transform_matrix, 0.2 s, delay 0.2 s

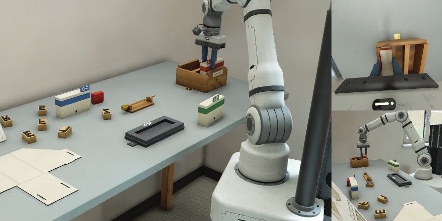R 368 -461 104, 0 0 -100, 94 -33 0, 29. Camera -70 1293 643, 30 -87 -38, -94 -34 4
matrix: 0.331 0.944 -0.001 0.368 0.944 -0.331 -0.002 -0.461 -0.002 -0.001 -1.000 0.104; gripper: 0.029

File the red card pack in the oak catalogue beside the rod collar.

matrix: 0.331 0.943 -0.002 0.368 0.943 -0.331 -0.001 -0.461 -0.002 -0.001 -1.000 0.097; gripper: 0.019
